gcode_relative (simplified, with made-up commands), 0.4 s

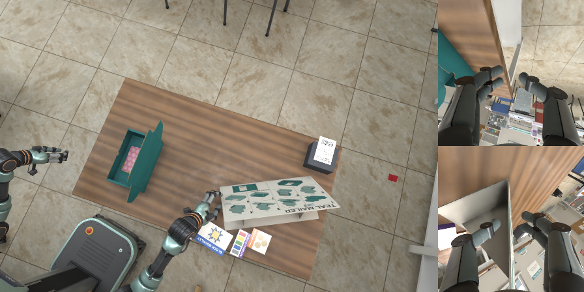R 671 -514 131, 67 -22 -71, 70 51 50, 35, tips 0 -27 145, 12 26 146, -12 26 146. L 514 185 101, 47 -17 -86, -3 98 -21, 25, tips 0 22 145, 12 -21 146, -12 -20 146. Base. Camera 616 -557 1327, 21 13 -97, 50 -87 -1

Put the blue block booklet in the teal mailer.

T1 G91 G1 X3.6 Y-0.8 Z-4.1 A0.0 B0.0 C0.2 S34.6
T1 M100 (thumb) 0.0 3.0 -0.2
T1 M100 (index) 0.0 -2.2 0.0
T1 M100 (middle) 0.0 -2.2 0.0
